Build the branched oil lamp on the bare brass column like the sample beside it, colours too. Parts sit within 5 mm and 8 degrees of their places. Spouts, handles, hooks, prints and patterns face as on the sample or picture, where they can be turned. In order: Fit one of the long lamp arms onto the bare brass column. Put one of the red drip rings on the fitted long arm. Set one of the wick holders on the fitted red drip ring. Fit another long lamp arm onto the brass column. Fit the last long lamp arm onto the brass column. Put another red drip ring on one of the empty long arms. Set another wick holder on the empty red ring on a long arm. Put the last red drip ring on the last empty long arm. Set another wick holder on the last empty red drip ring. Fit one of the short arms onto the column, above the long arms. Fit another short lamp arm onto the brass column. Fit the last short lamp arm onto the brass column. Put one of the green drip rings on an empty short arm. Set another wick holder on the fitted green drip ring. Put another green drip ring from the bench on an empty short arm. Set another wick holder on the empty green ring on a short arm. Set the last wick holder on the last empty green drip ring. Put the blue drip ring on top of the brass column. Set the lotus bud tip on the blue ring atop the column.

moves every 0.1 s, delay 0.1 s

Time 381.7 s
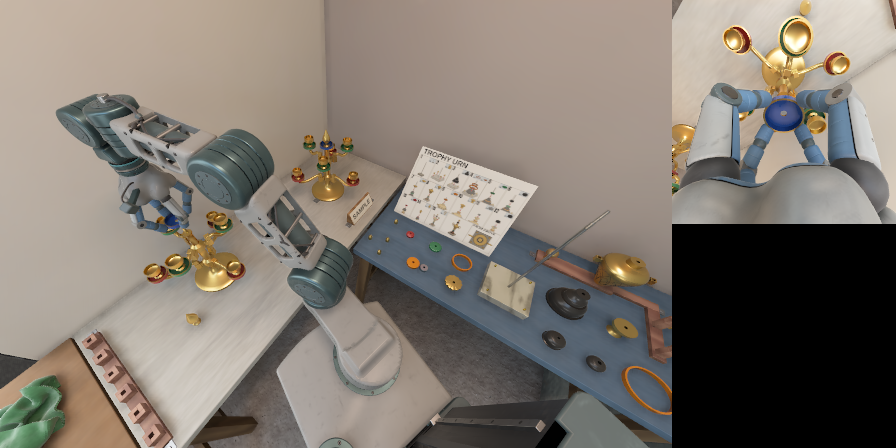C551 R397620351500600500414500551051t500465657i535500657m500535657r465500657e464560323 E467551

R500509500
R500518501
R501520501
R501517500
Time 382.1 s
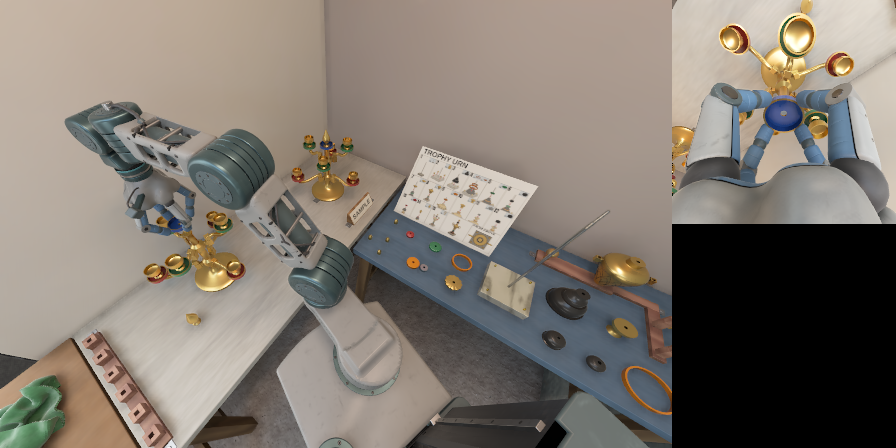C551 R397625351500600500414500551051t500465657i535500657m500535657r465500657e464560323 E467551

R500514500
R500512500
R500510500
R500509500
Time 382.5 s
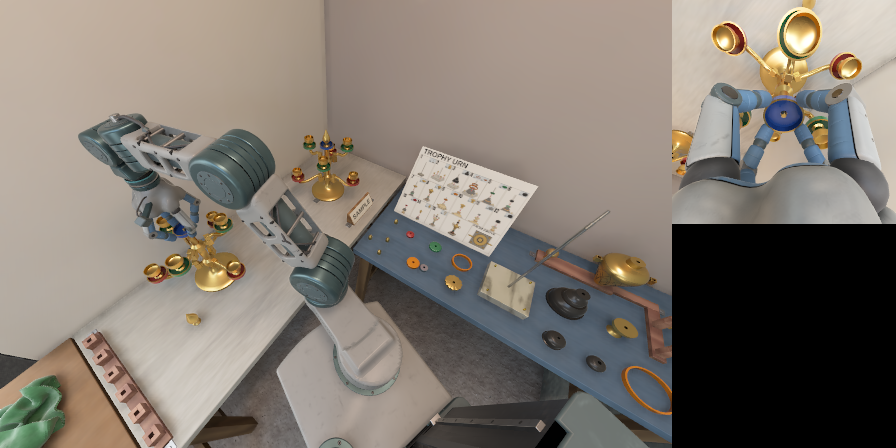C551 R397631351500600500414500551051t500465657i535500657m500535657r465500657e464560324 E467551

R500505500
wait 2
Rt500505499i490500497m500491497r510500497
Rt500501500i501500500m500501500r499500500
Rt500498500i502500500m500502500r498500500
Rt500496500i504500500m500504500r496500500
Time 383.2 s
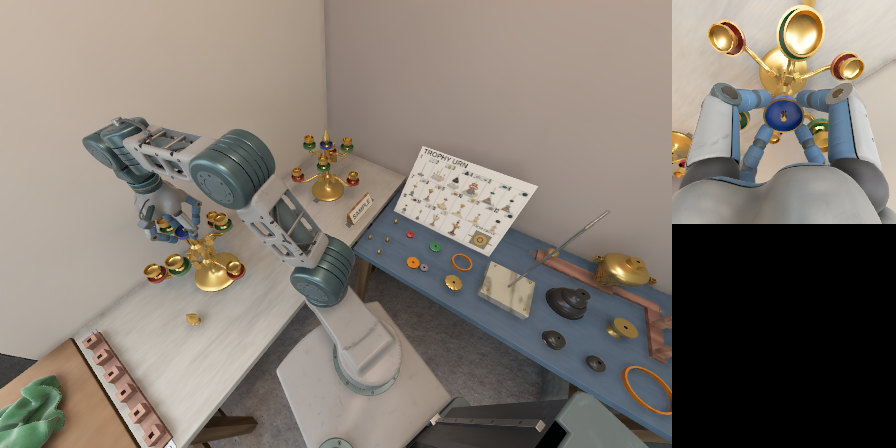C551 R397632351500600500414500551053t500464657i536500657m500536657r464500657e464561324 E467551

Rt500492500i508500500m500508500r493500500
Rt500493500i508500500r493500500
Ri505500500
hold
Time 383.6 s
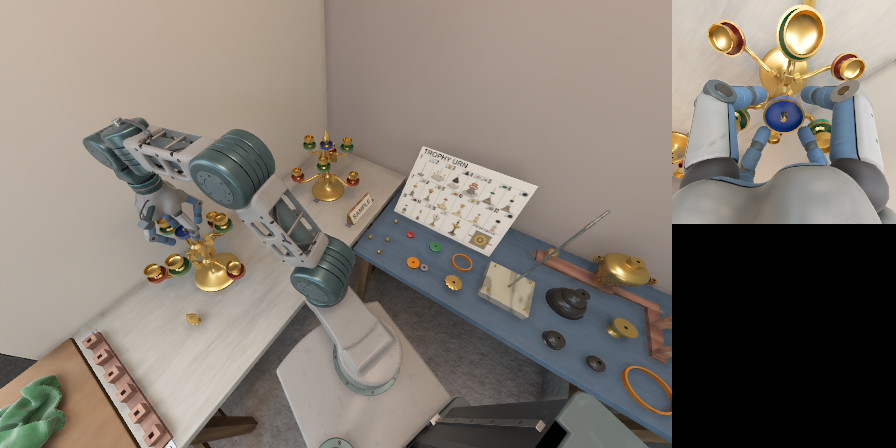C551 R397633351500600500414500551068t500456657i544500657m500543657r457500657e464561324 E467551

R500496500
R500488500
R500480494
R499476484500502500500
